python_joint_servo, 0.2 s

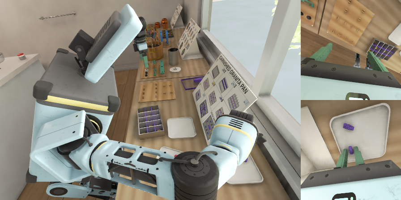R joints 128 42 -109 83 -83 76 -126, 593 -288 23, 0 0 -100, -25 -97 0, 21. L joints 155 65 -94 121 -64 105 -121, 391 301 257, 1 0 -100, 0 -100 0, 110. Torso joints 338. Base. Camera 254 -605 659, 12 79 -60, 96 -24 -13
right.servo_j([2.235, 0.733, -1.895, 1.441, -1.454, 1.331, -2.204])
right.gripper.move(0.021)
left.servo_j([2.712, 1.129, -1.636, 2.114, -1.114, 1.830, -2.104])
left.gripper.move(0.110)
torso.move(0.338)
base.move(0.000, 0.000, 0.000)

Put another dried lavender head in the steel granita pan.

right.gripper.move(0.018)
